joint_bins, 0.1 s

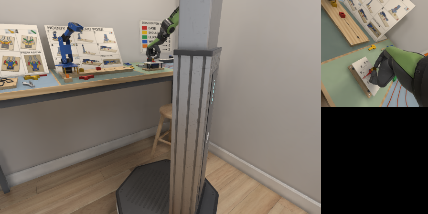R joints -53 69 109 -23 74, 273 -423 864, -3 0 -100, 99 -10 -3, 4, tips 18 33 107, 18 60 108, 6 43 74, -10 41 66. Torso joints 825. Base. Camera -233 625 990, 37 -85 -37, -92 -40 0

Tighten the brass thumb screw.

128 128 128 128 128 4 128 130 127 128 127 127 128 128 126 128 128 127 128 128 128 128
